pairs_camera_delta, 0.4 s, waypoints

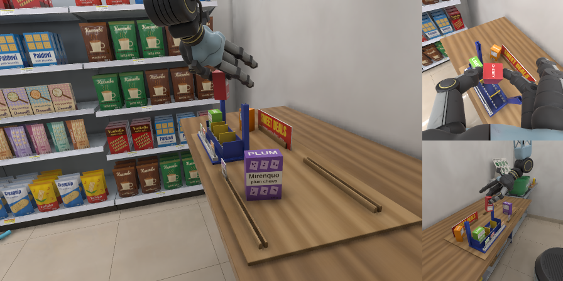R 25 -198 714, 37 27 89, 91 6 -40, 35, tips 0 -31 176, 30 98 175, 0 28 178, -30 95 176. Camera 1126, -7 -93 -36

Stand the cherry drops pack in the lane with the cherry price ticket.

position x=+0 y=+23 z=+60 rotation rx=+0.5 ry=-25.5 rz=-9.9 grip=-15 thumb thumb_x=+0 thumb_y=+5 thumb_z=-1 index index_x=+0 index_y=+0 index_z=+0 middle middle_x=+0 middle_y=-8 middle_z=-2 ring ring_x=+0 ring_y=+0 ring_z=+0
